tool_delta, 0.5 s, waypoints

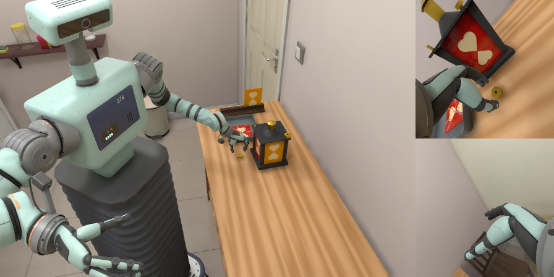R -150 426 269, 90 27 35, 36 0 -93, 81, tips 13 -10 103, 18 89 104, 3 90 105. L 89 960 1080, 0 100 0, -98 0 -19, 44, tips 13 -11 104, 20 -67 105, 5 -68 105. Base. Camera 1008, -4 63 77, 100 6 0

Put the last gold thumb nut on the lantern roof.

R500499500500500500500 L503498509500499495501t501500500i500500500m500500500 B500500500
